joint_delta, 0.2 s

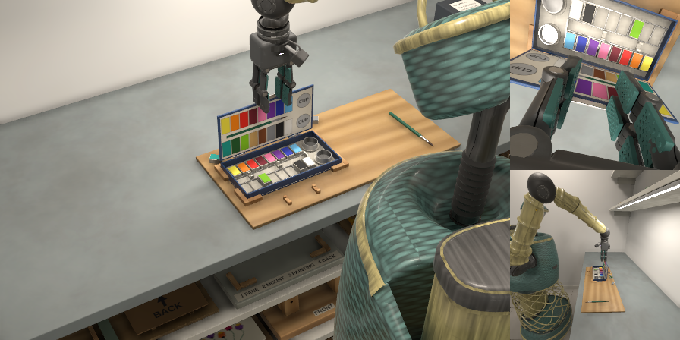R joints 148 2 46 102 -29 -58 41, 624 129 934, 1 0 -100, -27 96 0, 40. Torso joints 417. Camera -638 466 1827, 75 -18 -64, -23 -97 -1

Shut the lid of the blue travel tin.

R519509503544501519516497
